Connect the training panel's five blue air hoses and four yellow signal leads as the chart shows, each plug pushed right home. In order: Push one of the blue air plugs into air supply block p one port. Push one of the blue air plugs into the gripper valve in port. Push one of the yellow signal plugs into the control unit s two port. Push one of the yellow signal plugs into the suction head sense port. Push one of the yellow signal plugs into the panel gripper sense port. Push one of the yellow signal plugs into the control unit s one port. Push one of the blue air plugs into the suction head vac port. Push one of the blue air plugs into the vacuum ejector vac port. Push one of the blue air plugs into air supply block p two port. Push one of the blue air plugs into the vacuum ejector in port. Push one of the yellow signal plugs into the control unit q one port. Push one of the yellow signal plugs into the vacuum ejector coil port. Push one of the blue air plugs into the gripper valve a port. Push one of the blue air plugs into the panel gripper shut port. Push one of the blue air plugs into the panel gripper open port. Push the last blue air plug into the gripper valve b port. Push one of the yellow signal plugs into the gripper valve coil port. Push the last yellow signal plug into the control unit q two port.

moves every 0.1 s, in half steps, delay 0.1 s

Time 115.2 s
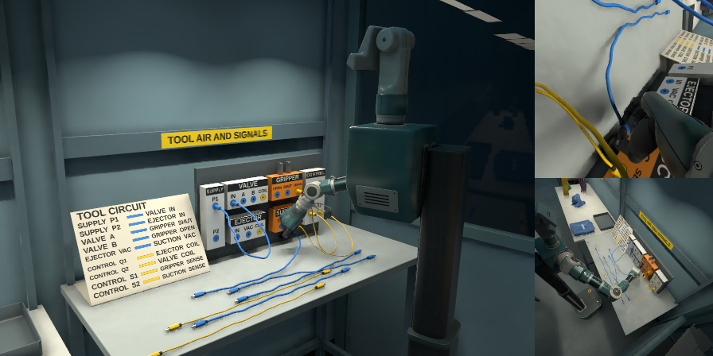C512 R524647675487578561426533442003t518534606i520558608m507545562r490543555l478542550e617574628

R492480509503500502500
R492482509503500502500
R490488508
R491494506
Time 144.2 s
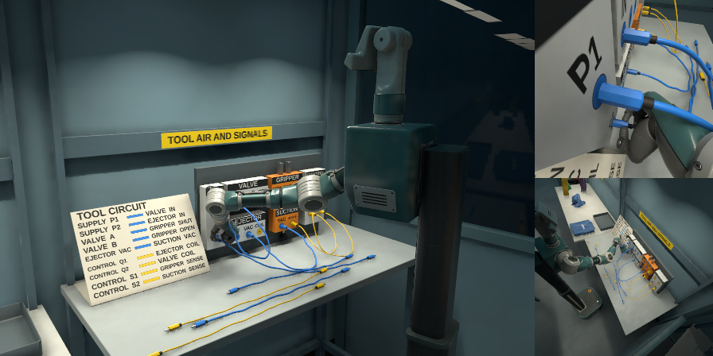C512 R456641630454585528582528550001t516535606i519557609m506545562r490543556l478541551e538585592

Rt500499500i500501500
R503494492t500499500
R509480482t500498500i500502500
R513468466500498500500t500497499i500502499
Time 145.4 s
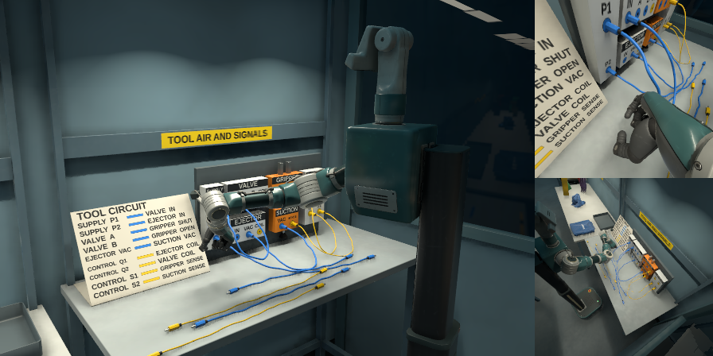C512 R453633586456590506552520583014t517527606i517568608m506543573r490540563l479539559e536582591

R585470434488442492500r500500502e561512567
R610466465487444494500r500500502e582506586
R623464495487452494500e597500593
R624468515487458494500e606492590
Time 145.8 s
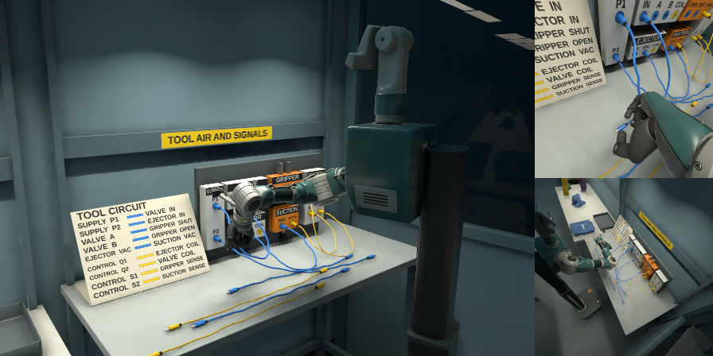C512 R472627573462591482515525596014t517527606i517568608m506543574r490540566l478539560e548585604

R618478528490464493500e610484580
R611486535493468493500
R602496541497474491500
R593504547499478490500
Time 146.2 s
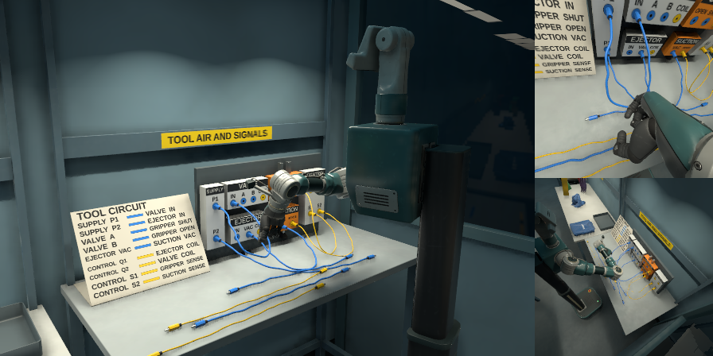C512 R498623579473591468492531595014t517527606i517568608m506543574r490540566l479539560e571582621

R586512552502482489500e599464539
R582516554507486490500
R577516554509488489500
R576518552512488486500
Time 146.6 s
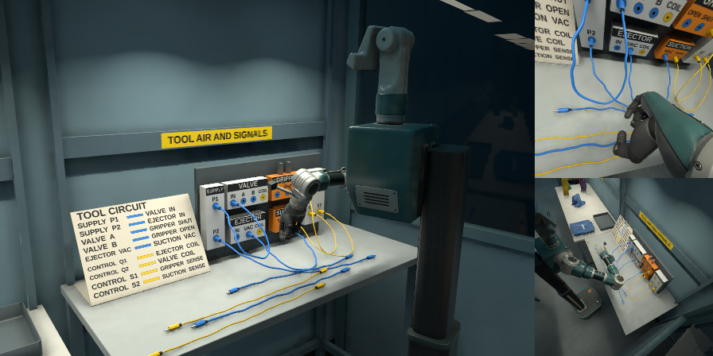C512 R516626590484593468483529594014t517527606i517568608m506543574r490540566l479539560e592576630

R576516552514488486500
R577516554516488487500
R577518554517488485500
R576518552519488486500
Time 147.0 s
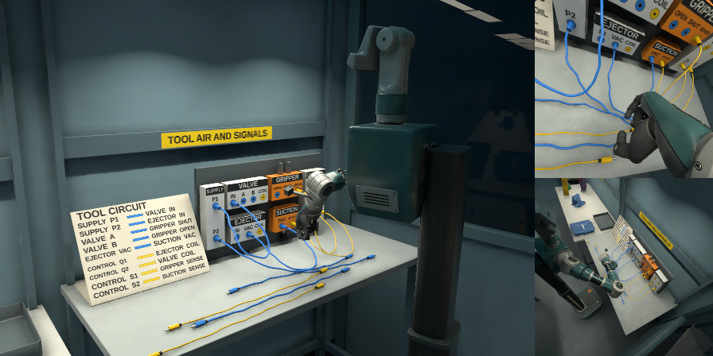C512 R533629603496597477477521595014t517527606i517568608m506543574r490540566l479539560e609569632

R574518551520490484500
R577518551520490484500
R576518552520488487500
R574518551520488487500
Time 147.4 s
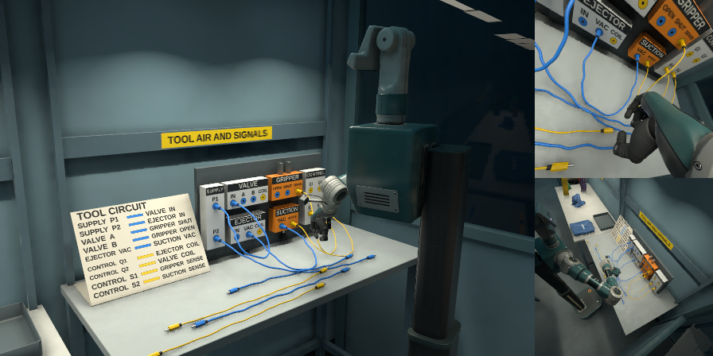C512 R550634615508599491471511595014t517527606i517568608m506543574r490540566l479539560e623563631

R567520551519488486500
R561526550517486485500
R555530548514482486500
R548532546512480486500
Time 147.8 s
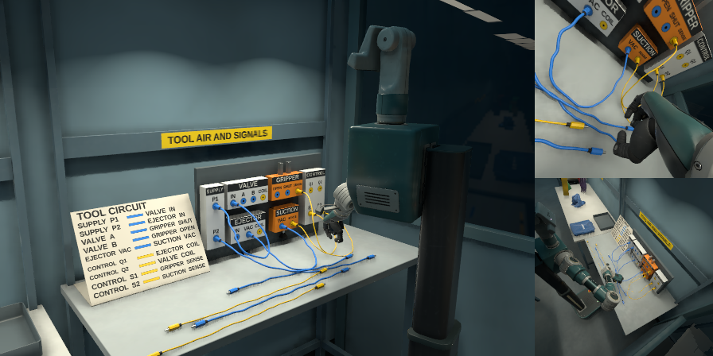C512 R564639627518598506461502592014t517527606i517568608m506543574r490540566l479539560e634556628

R542534545512480486500
R538534544509478487500
R536536540506478487500
R533536541506478487500
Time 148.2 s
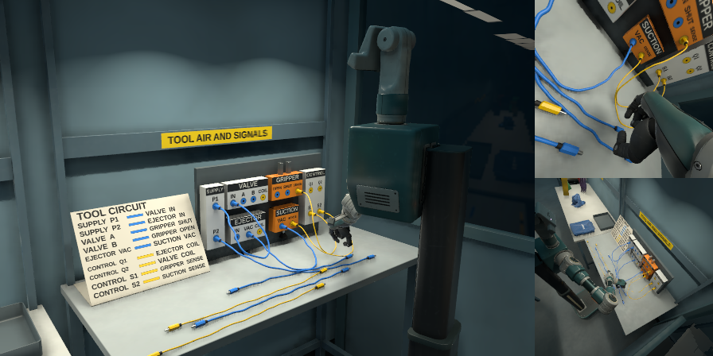C512 R574646638527595516447501585014t517527606i517568608m506543574r490540566l479539560e639553627

R533536541504478486500
R531536540503478488500
R527530532502482489500
R521522523501486491500
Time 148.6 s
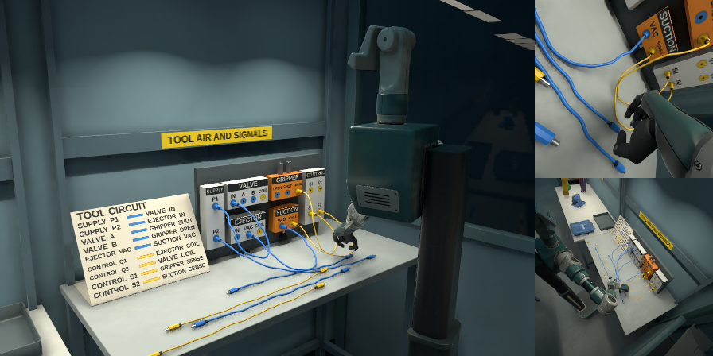C512 R581654648533592523434504575014t517527606i517568608m506543574r490540566l479539560e641552626

R511510512
R503502502
hold
hold
hold
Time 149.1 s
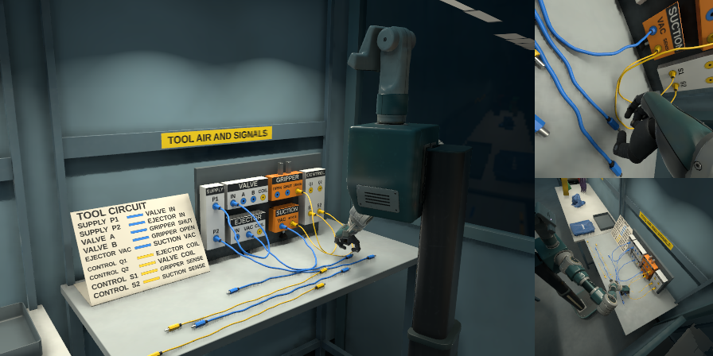C512 R583656650534591525431506572014t517527606i517568608m506543574r490540566l479539560e641552626

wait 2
R498502496507498497500i500499500
R496506495515498496500t501504499i501496498m500501499r500500499l500500499
R497508493518500495500t500502500i500498500m500501500r499500500l501500500
R497506493519500493500t500503499i500497499
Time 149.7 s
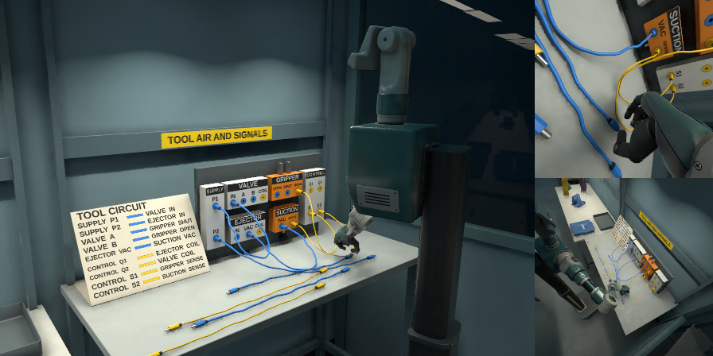C512 R582657650536588531431503572011t517528606i518565607m506543573r490540566l478539559e640554626

R497506493517498492500t501506498i501494498m500500498r500500498l500500498e477524506
R497508493517498492500t500499500i500499500m500500501r501500500l500499500
R496510495517500492500t500503500i500497500m500500499r500500499l500500499
R497516493516500494500t500497502i499503502m500500502r500500501l500500501
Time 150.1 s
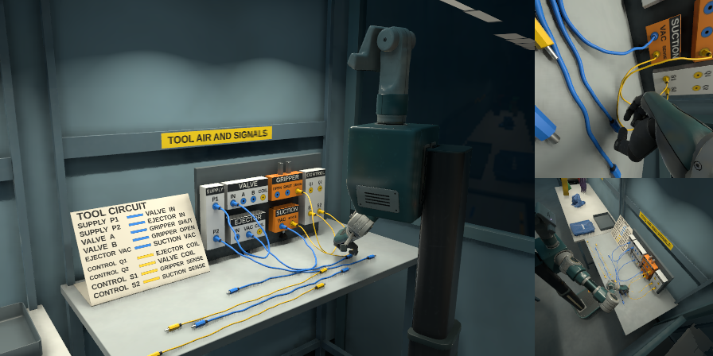C512 R582659650540581542430497572007t517531605i518562606m506544573r490540565l479539559e636559627

R499520494
R501522496504500498500r500500501
R501520498
R501516498
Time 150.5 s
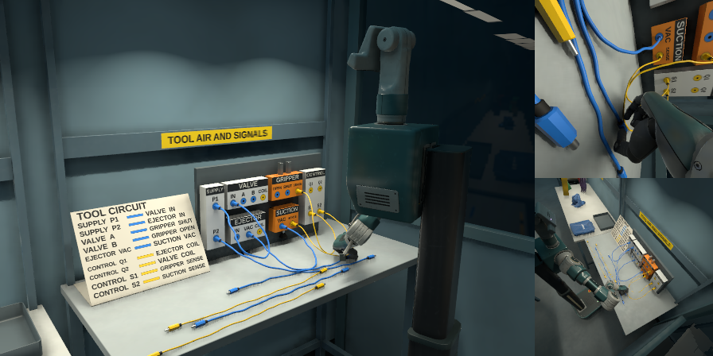C512 R582663650542577547430495571009t517529606i518564608m506544574r490540566l478539559e632565627

hold
hold
hold
Rt501504501i501495500
hold
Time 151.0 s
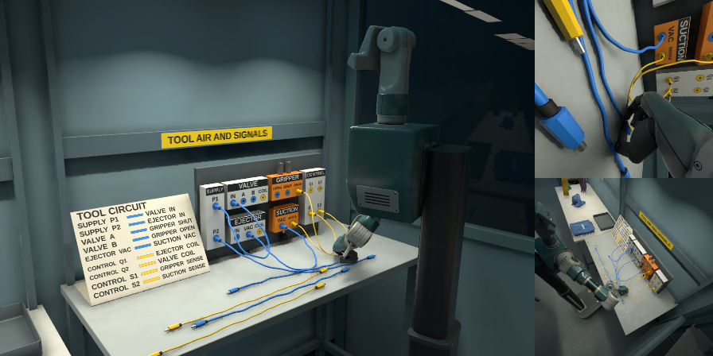C512 R582665650542578547430495571009t516530606i518564608m506544574r490540566l478539559e631566627

R501498498i501495500
Rt501503500i500495500
Rt501500500i500499500
Rt501505497i501493496m500500498r500500499l501500499
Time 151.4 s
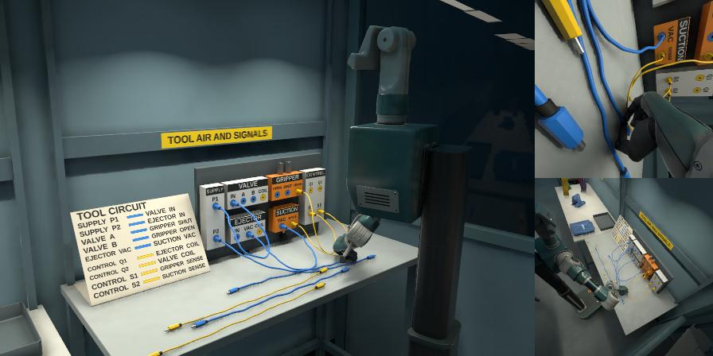C512 R582664650542578547430495571003t517533607i518559608m506544574r490540566l478539559e631566627

Rt502512492i503487491m500500497r500500497l501500497
Rt502515491i503485490m500500497
R499494497t502511495i502489494m500500497r500500497l501500497
R498474496500498500500t501508496i500491495m500500497r500500497
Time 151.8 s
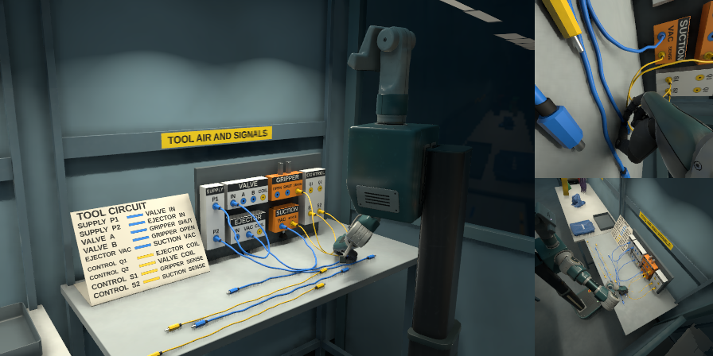C512 R582664650542578547430495571002t517534605i520559607m506544571r490540563l479539557e631566627

R493448496500494500500t501507496m500500497r500500497l501501498
R475422483499482497500t501506497i500492496m500500497r500500497l500500498
R454408472497468493500m500500497l500500498
R432410462497454491500m500500497r500501497l500500498
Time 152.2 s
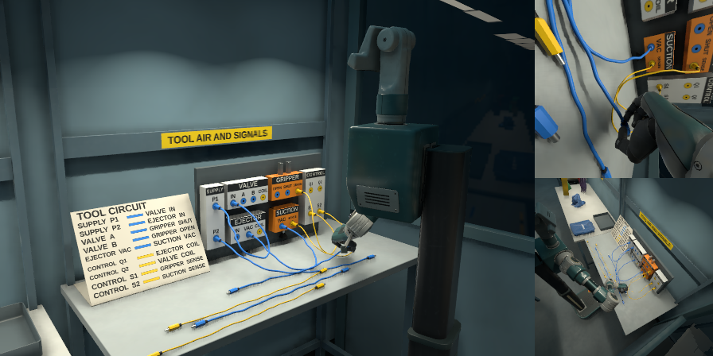C512 R578652648539577550424496564002t518534606i518559608m506544567r490540559l479539554e635560627

R417422459496446488500t501508495i502490494m500500497l500501498
R406446464497440486500t501510494i502488493
R404468470497438486500t501512493i503487491m500501498r499501499l500501499
R401482475494438487500t501514492i503485490l500501499
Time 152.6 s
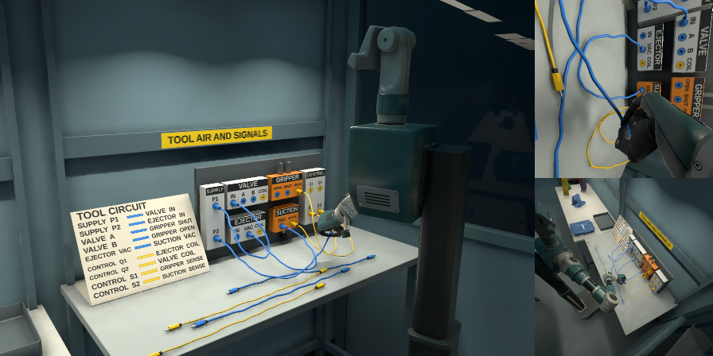C512 R559638641523576561404506529002t518534606i518559608m507544564r491541557l479540552e637554627

R400490477494440487500t502516491i504483489r499501499e465500517
R399494479494440487500t502517490i504483488r500502499l500501500e456504519
R396494479494440487500t502520489i503480487e449506519
R394498483493442488500
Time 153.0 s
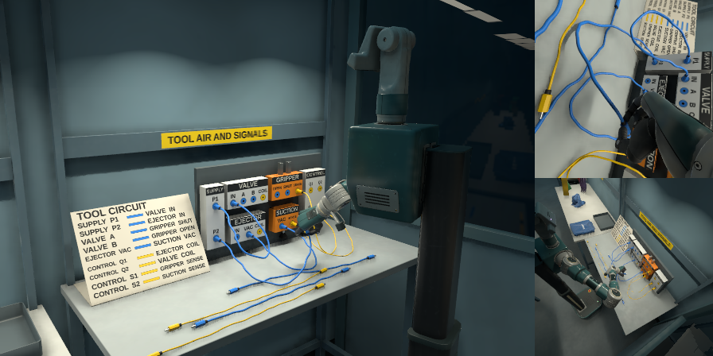C512 R537636636503577564403517484003t518534606i518559608m506545563r490542556l478542551e629555631

R391502490495448489500
R393510499497458493500
R397514504499468494500
R406520507498476496500
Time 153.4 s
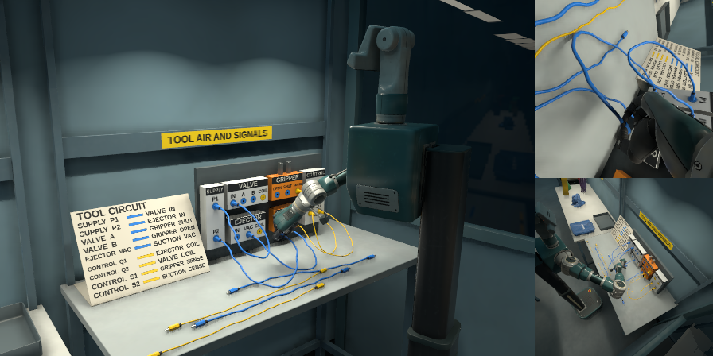C512 R513637635486579559416522451002t516534606i519558609m506545563r490543556l478542551e613557635

R412520509498482496500
R420522509499488497500e412500499
R423520507500492500500
R429522506500494500500
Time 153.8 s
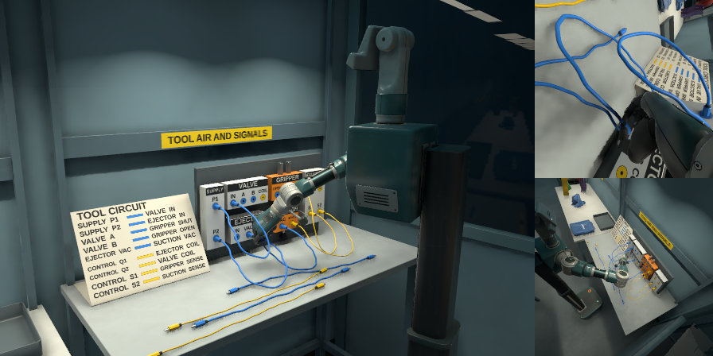C512 R494642638482580557423524441002t516534606i519558609m506545563r490543556l478542551e593558636

R437522504
R452516504
R470510502
R486504500t504518490i503482487
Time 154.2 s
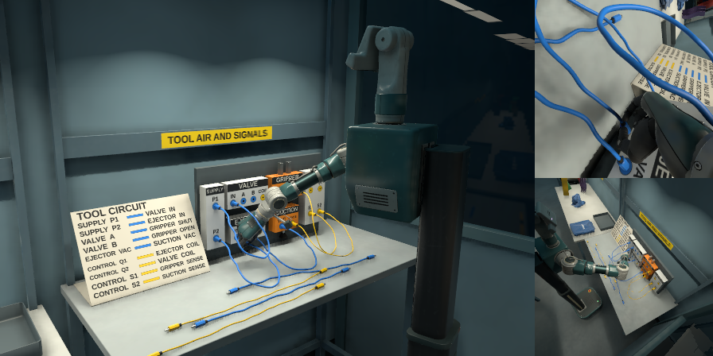C512 R481647640481581556424524440002t516534606i519558609m506545563r490543556l478542551e579560633

R494502498t504513493i502485490m500501499r500501499l500500499
Rt503509496i501489494
Ri501490494
Rt502509496
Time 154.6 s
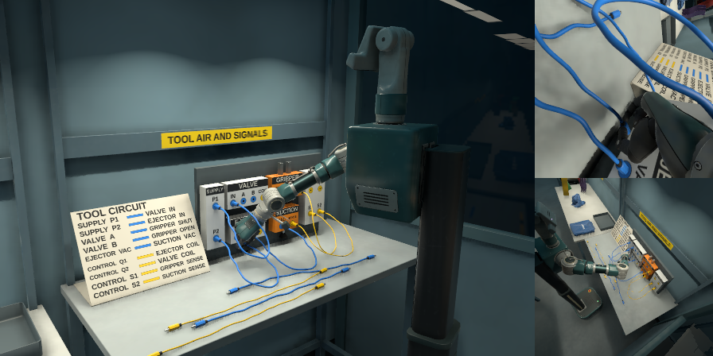C512 R480647640481580556424524440003t517534607i518558609m506546562r490544555l478542550e577561632

hold
R501498496
hold
hold
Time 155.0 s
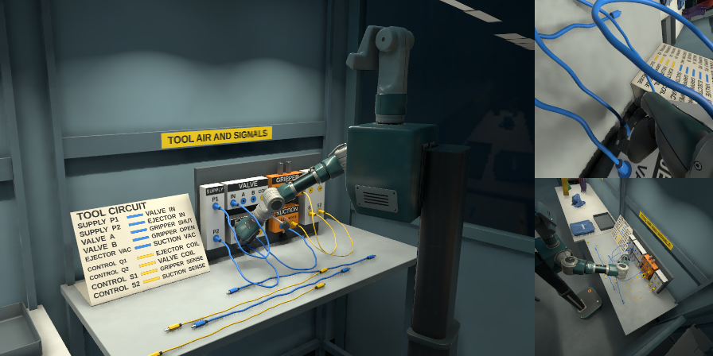C512 R480647640481580556424524440003t517533607i518558608m506546562r490544555l478542550e577561632

R501498496
hold
R501498496
hold
R501498496
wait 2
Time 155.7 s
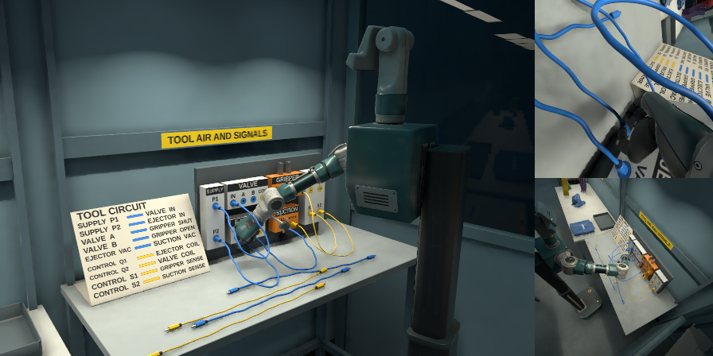C512 R480647640481580556424524440003t518533607i518558608m506546562r490544555l478542550e577561632

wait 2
R497492501498498499500
R494486506498494499500
R491482506498494499500
R492484504498496496500
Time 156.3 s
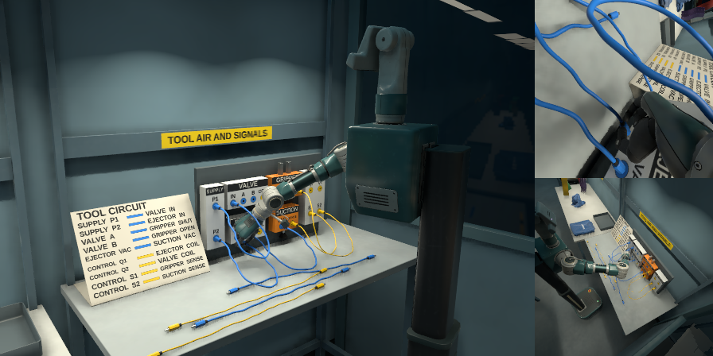C512 R479646641480581555425524438003t518533607i518558608m506546562r490544555l478542550e576559632

R491488506
R493494507500498500500
R495498504e489496498
R498498503
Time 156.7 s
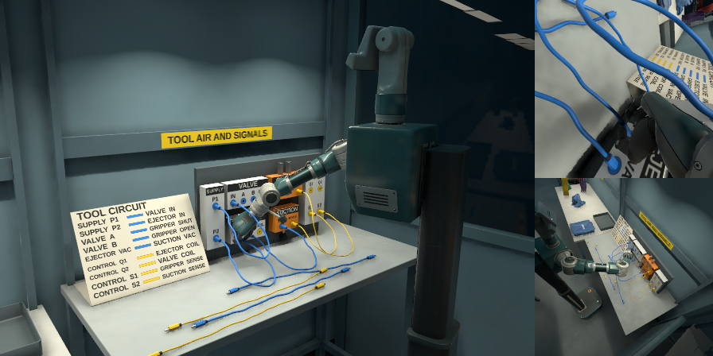C512 R477644643480582554427524436003t518533607i518558608m506546562r490544555l478542550e574557632

R496498502503500502500
R497498501507498504500
R498498499507498504500t500511494i502488492m500499501r500499501l501500501
R500498500t500514493i503486491
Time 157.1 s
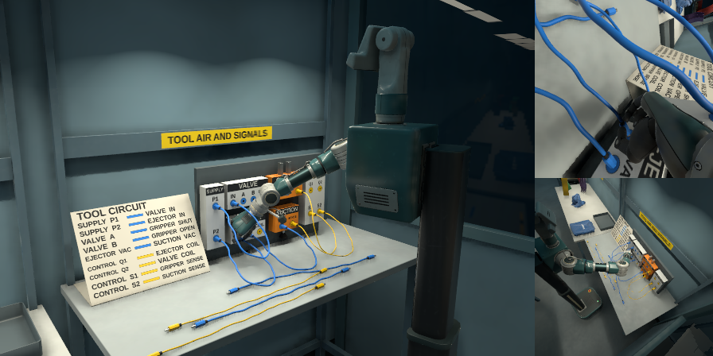C512 R476644643478580555427524436003t518533607i518558608m506546562r490544555l478542550e573557632

Rt500516492i503485490
Rt501518490i504483488
R498498499501500503500t501520488i504481486
R498498499511496512500
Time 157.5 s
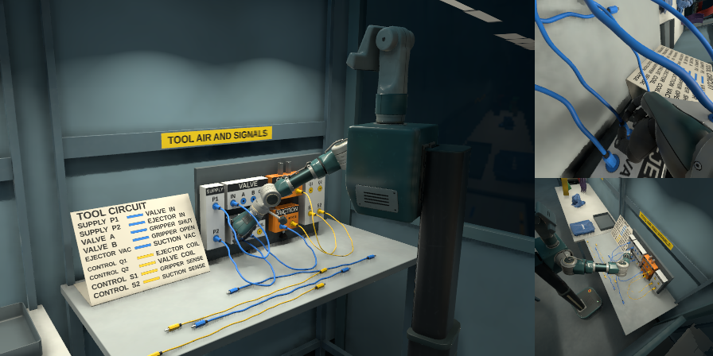C512 R476644644477579556427524436003t518534607i519558608m506545563r490543556l478542551e573557632

R497496501523492520500e536542500
R495494504521494519500t501519489i504482487
R493494510514498512500
R488492514t500517490i504483489
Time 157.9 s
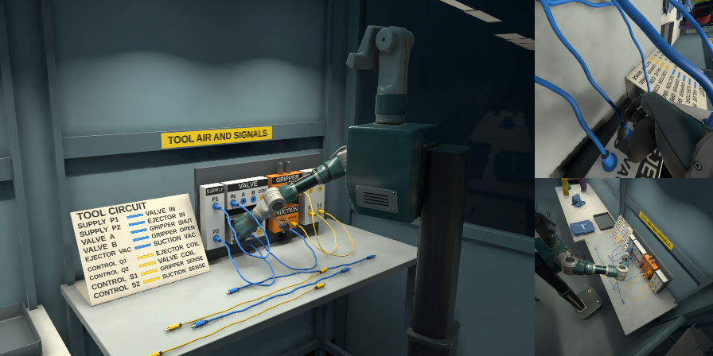C512 R475643644467570563427524436003t519533607i519558608m506545563r490543556l478542551e579564632

R486494517t500519488i504482487
Rt499520488i504481487
hold
hold
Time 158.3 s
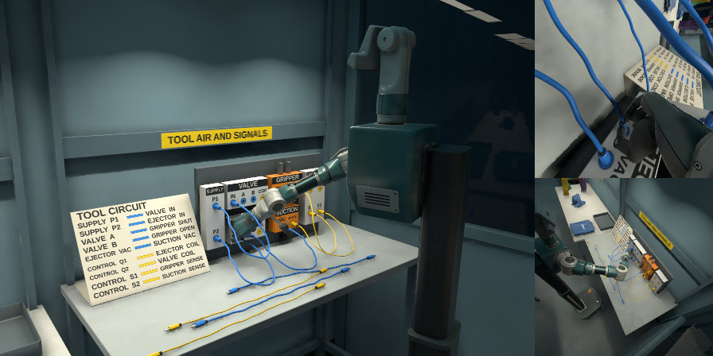C512 R474643646465568565427524436003t520533606i519558607m506545563r490543556l478542551e578564632

R496496507
hold
R497496505
R502498497
R509500489
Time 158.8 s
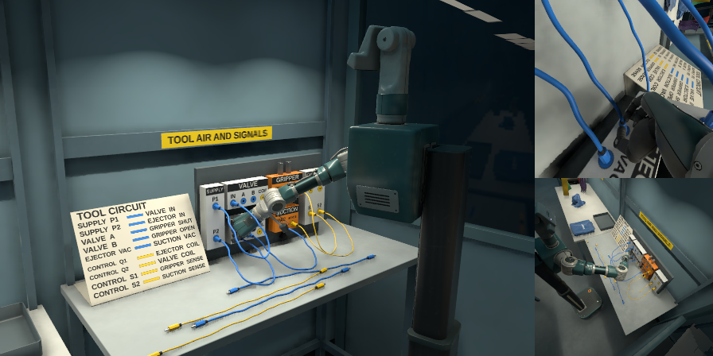C512 R474643646465567565427524436003t520533607i519558608m506545563r490543556l478542551e578564632

R509500487
R508498488t499518489i503482488
R505496489500498500500t501520487i504480485
hold
